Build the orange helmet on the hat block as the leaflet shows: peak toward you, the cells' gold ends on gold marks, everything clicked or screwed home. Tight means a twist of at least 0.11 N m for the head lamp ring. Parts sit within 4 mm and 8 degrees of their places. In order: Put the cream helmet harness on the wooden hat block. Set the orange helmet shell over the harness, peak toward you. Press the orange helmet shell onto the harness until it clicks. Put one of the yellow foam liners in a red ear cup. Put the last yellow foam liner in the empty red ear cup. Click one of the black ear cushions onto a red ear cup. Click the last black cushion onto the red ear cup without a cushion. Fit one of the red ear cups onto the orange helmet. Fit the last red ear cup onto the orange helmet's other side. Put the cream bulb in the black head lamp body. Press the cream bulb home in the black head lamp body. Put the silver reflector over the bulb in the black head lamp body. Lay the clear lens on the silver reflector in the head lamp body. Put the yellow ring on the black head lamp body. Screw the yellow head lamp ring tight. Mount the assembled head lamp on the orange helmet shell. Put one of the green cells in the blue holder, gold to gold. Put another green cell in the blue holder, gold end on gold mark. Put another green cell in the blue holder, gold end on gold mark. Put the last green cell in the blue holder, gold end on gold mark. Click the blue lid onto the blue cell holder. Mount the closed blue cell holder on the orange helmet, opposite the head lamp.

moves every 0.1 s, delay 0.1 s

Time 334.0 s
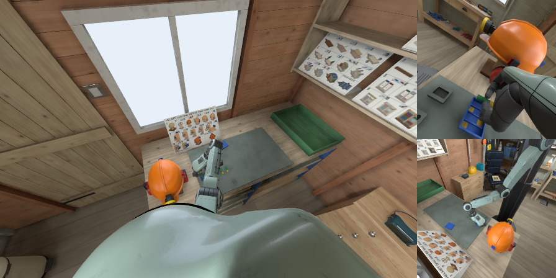C552 R487733353504599491406500465002t522541629i525568631m508554576r487552567e499657291 E464552

hold
hold
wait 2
R500501500501502500500
R500503501502504500500
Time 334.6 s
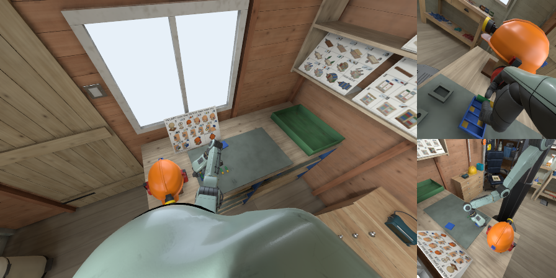C552 R487733353504599491407500464002t522541629i525568631m508554576r487552567e499657292 E464552

R500506501502505501500
R501507500502505501500
R501507500
R500505500501501500500
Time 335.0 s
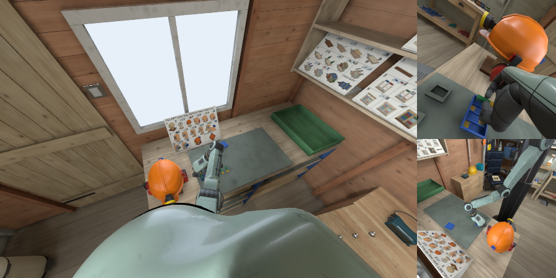C552 R488736353503600493405501470002t522541629i525568631m508554576r487552567e499658289 E464552

R500503499
R501501498
R501500497
hold
